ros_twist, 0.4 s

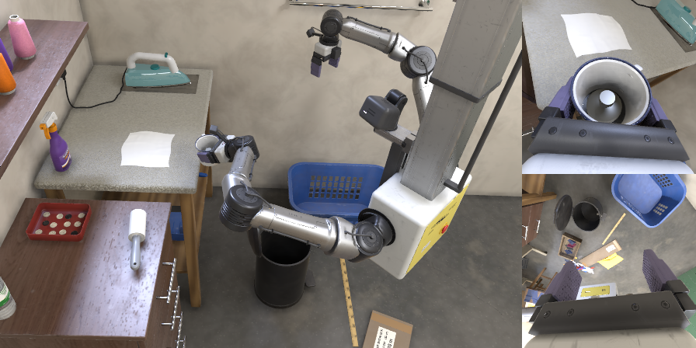R 549 -186 1114, 0 0 -100, 0 -100 0, 94. L 666 279 913, 88 20 -42, 28 -95 12, 81. Base. Camera -327 1093 1996, 49 -54 -68, -71 -70 5

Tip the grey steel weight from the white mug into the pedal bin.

right_twist: {linear: {x: 0.000, y: 0.000, z: 0.000}, angular: {x: 0.00, y: 0.00, z: 0.00}}
right_gripper: {position: 0.094}
left_twist: {linear: {x: -0.116, y: -0.139, z: -0.185}, angular: {x: -0.22, y: 0.25, z: -0.25}}
left_gripper: {position: 0.072}
cmd_vel: {linear: {x: 0.000, y: 0.000}, angular: {z: 0.000}}
